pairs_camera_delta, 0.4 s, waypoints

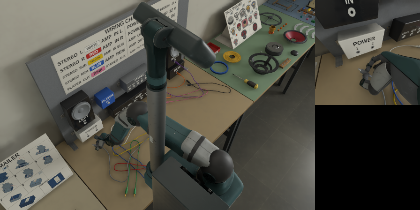R -343 238 1487, -60 69 41, -4 -54 84, 0, tips 21 35 106, 22 55 108, 7 45 63. Base. Camera 1326, 0 -64 -77

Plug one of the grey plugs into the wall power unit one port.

position x=+6 y=+6 z=+0 rotation rx=+12.8 ry=-6.6 rz=-16.1 grip=-1 thumb thumb_x=+1 thumb_y=+11 thumb_z=-6 index index_x=-1 index_y=-11 index_z=-8 middle middle_x=+0 middle_y=-1 middle_z=+0 | base forward=+0 left=+0 turn_left=+0.0
